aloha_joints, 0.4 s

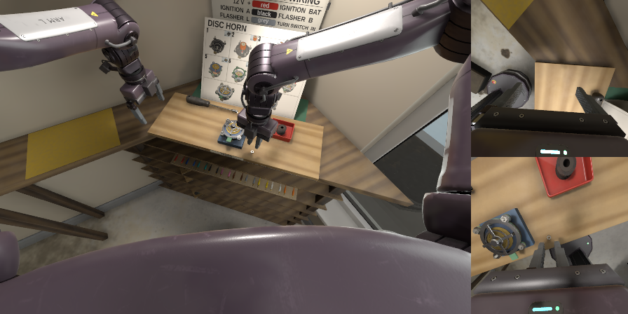R joints 114 21 -127 103 -58 16 28, 468 -99 81, 0 0 -100, -64 -77 0, 19. L joints 108 23 -129 60 -69 29 14, 625 248 114, 0 0 -100, 92 -40 0, 110. Torso joints 756. Base. Camera 124 -5 590, 50 -5 -86, -9 -100 0
[1.877, 0.395, -2.258, 1.053, -1.200, 0.514, 0.248, 1.00, 1.997, 0.373, -2.224, 1.793, -1.015, 0.281, 0.491, 0.17, 0.756, 0.000, 0.000, 0.000]

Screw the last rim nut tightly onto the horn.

[1.879, 0.397, -2.257, 1.057, -1.201, 0.513, 0.249, 1.00, 1.933, 0.361, -2.233, 1.766, -0.995, 0.234, 0.193, 0.17, 0.755, 0.000, 0.000, 0.000]
